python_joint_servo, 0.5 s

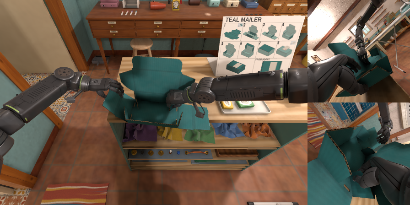R joints 96 38 -125 100 80 -16 -20, 541 -87 860, 36 -2 -93, 14 99 3, 0, tips 18 38 103, 17 47 105, 3 40 104, -10 36 99, -20 39 91. L joints 56 46 -63 71 139 -68 -89, 544 159 916, 1 -55 -83, -1 83 -55, 43, tips 13 -11 104, 18 -66 105, 4 -67 105, -11 -67 102, -24 -68 91. Torso joints 709. Base. Head 0 50. Camera 129 0 1375, 64 0 -77, 0 -100 0
right.servo_j([1.671, 0.672, -2.174, 1.747, 1.397, -0.272, -0.356])
right.gripper.move(0.000)
right.move_thumb(0.018, 0.038, 0.103)
right.move_index(0.017, 0.047, 0.105)
right.move_middle(0.003, 0.040, 0.104)
right.move_ring(-0.010, 0.036, 0.099)
right.move_little(-0.020, 0.039, 0.091)
left.servo_j([0.983, 0.798, -1.095, 1.232, 2.428, -1.182, -1.548])
left.gripper.move(0.043)
left.move_thumb(0.013, -0.011, 0.104)
left.move_index(0.018, -0.066, 0.105)
left.move_middle(0.004, -0.067, 0.105)
left.move_ring(-0.011, -0.067, 0.102)
left.move_little(-0.024, -0.068, 0.091)
torso.move(0.709)
base.move(0.000, 0.000, 0.000)
head.move(-0.001, 0.872)

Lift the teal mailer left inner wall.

right.servo_j([1.663, 0.664, -2.178, 1.736, 1.412, -0.267, -0.370])
right.move_thumb(0.018, 0.074, 0.076)
right.move_index(0.016, 0.019, 0.089)
right.move_middle(0.005, 0.028, 0.096)
right.move_little(-0.024, 0.040, 0.091)
left.servo_j([1.152, 0.737, -1.229, 1.315, 2.188, -1.205, -1.341])
left.gripper.move(0.039)
left.move_thumb(0.014, -0.014, 0.104)
left.move_index(0.018, -0.066, 0.106)
left.move_middle(0.004, -0.066, 0.106)
